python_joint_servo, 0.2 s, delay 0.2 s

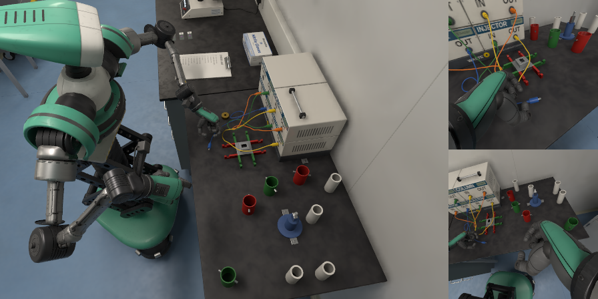R joints 9 60 31 128 92 -93 60, 390 -272 269, -11 67 -73, 94 -16 -29, 14, tips 17 27 106, 17 67 108, 7 44 74, -10 40 66, -21 40 59. L joints 66 61 -86 127 25 -46 101, 448 65 34, 3 -53 -85, -100 -6 0, 13, tips 17 -27 106, 17 -67 108, 7 -43 74, -10 -40 66, -21 -40 59. Torso joints 230. Base. Camera 585 -685 1016, -6 58 -82, 100 9 -1
right.servo_j([0.159, 1.045, 0.548, 2.240, 1.610, -1.625, 1.047])
right.gripper.move(0.014)
right.move_thumb(0.017, 0.027, 0.106)
right.move_index(0.017, 0.067, 0.108)
right.move_middle(0.007, 0.044, 0.074)
right.move_ring(-0.010, 0.040, 0.066)
right.move_little(-0.021, 0.040, 0.059)
left.servo_j([1.155, 1.065, -1.508, 2.223, 0.436, -0.799, 1.763])
left.gripper.move(0.013)
left.move_thumb(0.017, -0.027, 0.106)
left.move_index(0.017, -0.067, 0.108)
left.move_middle(0.007, -0.043, 0.074)
left.move_ring(-0.010, -0.040, 0.066)
left.move_little(-0.021, -0.040, 0.059)
torso.move(0.230)
base.move(0.000, 0.000, 0.000)

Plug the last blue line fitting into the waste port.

right.servo_j([0.159, 1.045, 0.549, 2.242, 1.610, -1.626, 1.047])
left.servo_j([1.073, 0.955, -1.506, 2.150, 0.309, -0.821, 1.845])
left.gripper.move(0.014)
left.move_ring(-0.010, -0.041, 0.066)
left.move_little(-0.022, -0.040, 0.059)
